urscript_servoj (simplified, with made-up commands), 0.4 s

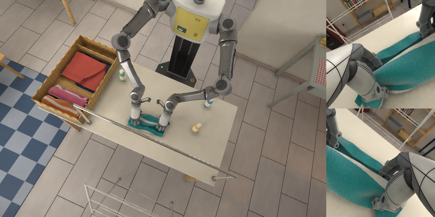R joints 77 34 -110 78 47 -30 86, 754 -82 825, -9 9 -99, 98 19 -7, 47, tips 14 20 134, 25 83 135, 6 83 135, -11 81 131. L joints 72 34 -100 85 38 -52 105, 724 73 825, -6 -11 -99, -99 -14 7, 39, tips 14 -25 134, 25 -79 135, 6 -81 135, -11 -76 132. Torso joints 777. Base. Camera 1134 121 2218, -35 -5 -93, -39 92 10
right: servoj([1.3455, 0.5930, -1.9146, 1.3541, 0.8134, -0.5261, 1.5085])
right: rq_move(140)
right: set_thumb([0.014, 0.020, 0.134])
right: set_index([0.025, 0.083, 0.135])
right: set_middle([0.006, 0.083, 0.135])
right: set_ring([-0.011, 0.081, 0.131])
left: servoj([1.2492, 0.5952, -1.7516, 1.4921, 0.6621, -0.9068, 1.8286])
left: rq_move(160)
left: set_thumb([0.014, -0.025, 0.134])
left: set_index([0.025, -0.079, 0.135])
left: set_middle([0.006, -0.081, 0.135])
left: set_ring([-0.011, -0.076, 0.132])
set_torso([0.777])
set_base([0.000, 0.000, 0.0000])

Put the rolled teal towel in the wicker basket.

right: servoj([1.3457, 0.5918, -1.9147, 1.3522, 0.8151, -0.5255, 1.5074])
right: rq_move(212)
right: set_thumb([0.014, 0.033, 0.132])
right: set_index([0.025, 0.075, 0.134])
right: set_middle([0.006, 0.076, 0.135])
right: set_ring([-0.011, 0.075, 0.131])
left: servoj([1.2495, 0.5936, -1.7511, 1.4891, 0.6636, -0.9061, 1.8273])
left: rq_move(173)
left: set_thumb([0.014, -0.030, 0.133])
left: set_index([0.025, -0.075, 0.135])
left: set_middle([0.006, -0.078, 0.135])
left: set_ring([-0.011, -0.074, 0.131])
